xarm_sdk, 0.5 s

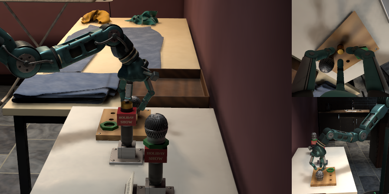R 654 30 71, -1 0 -100, -99 12 0, 35, tips 0 -26 152, 23 13 152, -22 13 152. Base. Camera 157 -1304 605, 35 87 -33, 93 -37 1
arm.set_servo_cartesian([654.3, 29.7, 70.8, 179.7, -0.2, -97.0])
arm.set_gripper_position(203)
arm.move_thumb(0.0, -25.8, 152.1)
arm.move_index(22.5, 13.0, 152.2)
arm.move_middle(-22.5, 13.0, 152.5)
base.move(0.0, 0.0, 0.0)

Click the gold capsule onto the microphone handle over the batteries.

arm.set_servo_cartesian([654.0, 28.9, 43.7, 179.7, -0.2, -97.0])
arm.set_gripper_position(207)
arm.move_thumb(0.0, -26.1, 152.2)
arm.move_index(22.2, 13.4, 151.9)
arm.move_middle(-22.9, 13.1, 152.6)
